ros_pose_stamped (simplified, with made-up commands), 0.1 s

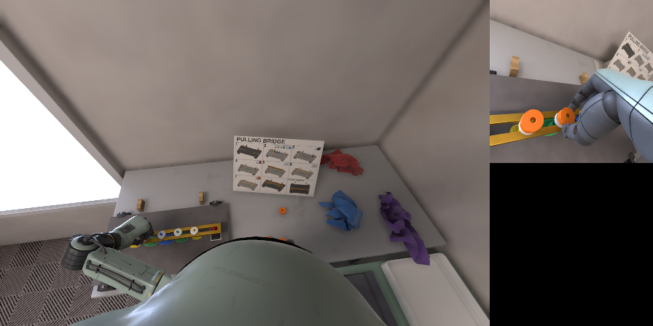R 287 456 129, 1 0 -100, 94 -33 1, 12, tips 16 35 148, 21 79 150, 9 54 76, -13 51 68. Base. Head 10 53. Camera 103 13 948, 60 10 -80, 17 -98 0
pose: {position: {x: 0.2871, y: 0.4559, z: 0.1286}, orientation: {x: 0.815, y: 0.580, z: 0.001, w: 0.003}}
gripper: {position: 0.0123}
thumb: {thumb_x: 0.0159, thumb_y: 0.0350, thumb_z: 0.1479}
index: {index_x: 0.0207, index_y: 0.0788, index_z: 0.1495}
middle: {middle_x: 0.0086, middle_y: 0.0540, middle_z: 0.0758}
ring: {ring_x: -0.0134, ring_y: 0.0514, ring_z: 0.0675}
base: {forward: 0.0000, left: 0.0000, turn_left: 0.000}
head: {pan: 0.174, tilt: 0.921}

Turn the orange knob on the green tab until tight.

pose: {position: {x: 0.2874, y: 0.4574, z: 0.1287}, orientation: {x: 0.815, y: 0.579, z: -0.001, w: 0.002}}
gripper: {position: 0.0000}
thumb: {thumb_x: 0.0220, thumb_y: 0.0460, thumb_z: 0.1459}
index: {index_x: 0.0217, index_y: 0.0688, index_z: 0.1475}
middle: {middle_x: 0.0086, middle_y: 0.0532, middle_z: 0.0764}
ring: {ring_x: -0.0133, ring_y: 0.0510, ring_z: 0.0677}
base: {forward: 0.0002, left: 0.0000, turn_left: 0.000}
head: {pan: 0.172, tilt: 0.921}
